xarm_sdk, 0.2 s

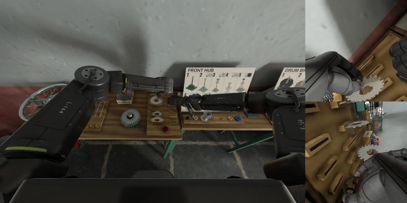R 566 -140 906, 65 0 -76, 3 100 3, 24, tips 13 14 105, 13 64 105, 6 37 56, -8 34 51, -18 34 45. L 573 -42 965, -2 17 -99, -100 -4 2, 0, tips 12 -34 104, 20 -44 105, 4 -44 105, -8 -34 49, -18 -33 44. Base. Head 0 52. Camera 131 -3 1475, 61 0 -79, 0 -100 0
right.set_servo_cartesian([566.5, -140.2, 906.2, 177.7, 40.4, 176.7])
right.set_gripper_position(257)
right.move_thumb(13.4, 13.5, 104.6)
right.move_index(12.9, 64.1, 105.1)
right.move_middle(5.6, 36.8, 56.1)
right.move_ring(-7.9, 34.2, 50.6)
right.move_little(-17.9, 34.1, 45.0)
left.set_servo_cartesian([572.6, -42.5, 964.7, 179.1, 9.6, -87.8])
left.set_gripper_position(0)
left.move_thumb(12.3, -34.0, 104.3)
left.move_index(19.6, -43.7, 105.4)
left.move_middle(4.2, -44.1, 105.1)
left.move_ring(-8.0, -33.7, 49.0)
left.move_little(-17.7, -32.8, 44.0)
base.move(0.0, 0.0, 0.0)
head.move(0.1, 51.9)

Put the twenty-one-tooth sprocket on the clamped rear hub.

right.set_servo_cartesian([539.9, -128.2, 937.2, 169.8, 31.2, 163.6])
right.set_gripper_position(99)
right.move_thumb(13.6, 19.7, 104.1)
right.move_index(13.4, 58.0, 104.4)
right.move_middle(5.6, 36.8, 56.2)
right.move_ring(-9.0, 35.1, 49.6)
right.move_little(-17.7, 34.1, 44.9)
left.set_servo_cartesian([556.0, -15.7, 989.9, 172.8, 0.5, -77.9])
left.move_thumb(14.0, -48.5, 98.7)
left.move_index(17.8, -36.0, 102.3)
left.move_middle(4.2, -37.5, 101.8)
left.move_ring(-8.1, -34.2, 48.1)
left.move_little(-17.7, -33.8, 43.3)
base.move(0.0, -0.2, 0.0)
